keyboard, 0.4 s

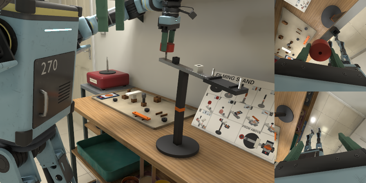R -58 3 568, 0 100 0, -22 0 -98, 110. L 122 89 975, -6 99 10, -48 6 -87, 58. Base. Camera 498, 0 27 96, 100 0 0

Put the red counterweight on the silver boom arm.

L> f10 w1 x10
